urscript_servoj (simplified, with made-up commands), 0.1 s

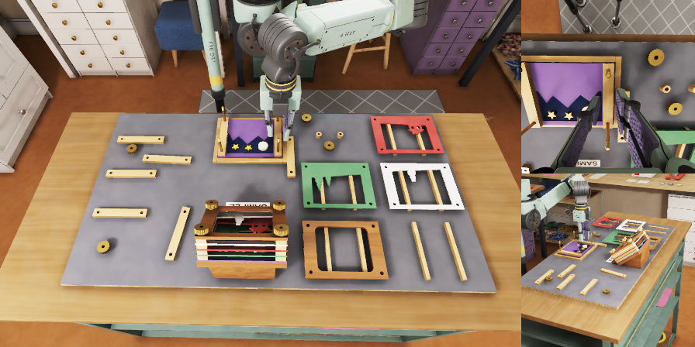R joints -68 105 64 135 61 97 121, 522 -21 918, 0 0 -100, 23 97 0, 25. Torso joints 577. Base. Camera 997 -160 1508, -52 10 -85, 22 98 -2
servoj([-1.1877, 1.8252, 1.1104, 2.3537, 1.0610, 1.6961, 2.1174])
rq_move(203)
set_torso([0.577])
set_base([0.000, 0.000, 0.0000])

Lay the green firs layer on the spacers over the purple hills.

servoj([-1.1951, 1.8719, 1.0415, 2.2829, 0.9885, 1.7405, 2.0765])
rq_move(196)
